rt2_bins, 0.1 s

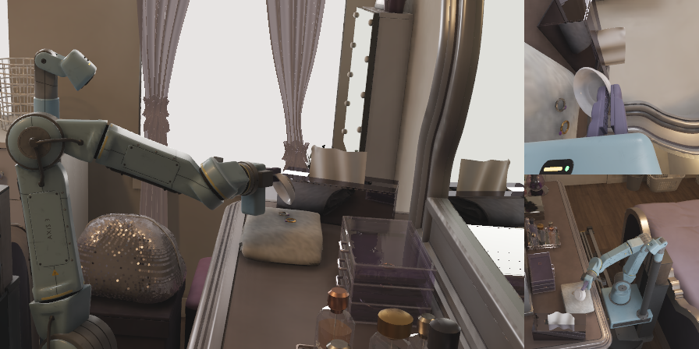R 400 267 142, 59 80 -7, -6 13 99, 5. Base. Camera 438 -1130 537, -4 96 -27, 100 6 6

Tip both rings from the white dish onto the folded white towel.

0 127 129 128 127 123 129 255 128 128 128
